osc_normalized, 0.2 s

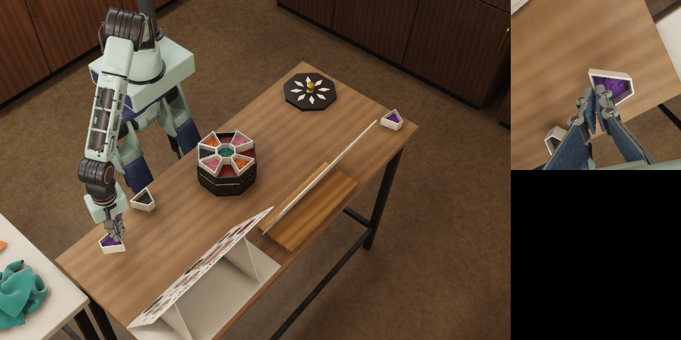R 380 -427 102, 1 1 -100, -30 -95 -1, 2. Base. Camera 1229 -830 1479, -41 47 -78, 75 66 1

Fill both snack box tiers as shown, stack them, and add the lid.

[0.085, 0.338, 0.269, -0.006, 0.019, -0.490, 1.00, 0.000, 0.000, 0.000]
